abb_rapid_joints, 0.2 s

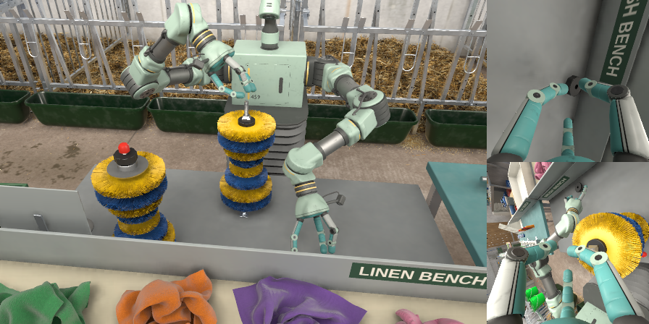R joints 99 31 -47 100 -116 109 0, 496 -50 403, 31 65 -69, -63 -40 -66, 41, tips 0 -28 147, 7 4 147, -43 25 150. L joints 96 20 -116 82 -154 84 102, 711 186 55, 65 31 -70, 40 64 66, 59, tips 0 28 147, 7 -4 147, -66 -38 147. Torso joints 192. Base. Camera 1411 49 807, -82 -9 -57, -11 99 0
T_ROB_R: MoveAbsJ [98.7,31.1,-46.6,100.1,-116.0,108.9,-0.5], vmax, fine, tool0;
T_ROB_R: g_MoveTo 40.8;
T_ROB_R: Set_thumb [0.0,-28.2,146.8];
T_ROB_R: Set_index [6.6,3.6,146.6];
T_ROB_R: Set_middle [-42.8,24.9,150.1];
T_ROB_L: MoveAbsJ [96.2,20.3,-115.6,81.7,-153.7,83.6,102.0], vmax, fine, tool0;
T_ROB_L: g_MoveTo 59.4;
T_ROB_L: Set_thumb [0.0,28.2,146.9];
T_ROB_L: Set_index [7.2,-4.1,146.8];
T_ROB_L: Set_middle [-66.3,-38.2,146.7];
Set_torso [192.0];
Set_base [0.0,0.0,0.0];

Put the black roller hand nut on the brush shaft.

T_ROB_R: g_MoveTo 45.7;
T_ROB_R: Set_thumb [0.0,-28.4,146.5];
T_ROB_R: Set_index [6.7,3.6,146.7];
T_ROB_R: Set_middle [-50.9,28.9,150.1];
T_ROB_L: g_MoveTo 59.8;
T_ROB_L: Set_thumb [0.0,28.1,146.9];
T_ROB_L: Set_index [7.4,-3.5,146.4];
T_ROB_L: Set_middle [-66.3,-38.1,146.8];
Set_base [0.0,0.1,0.0];
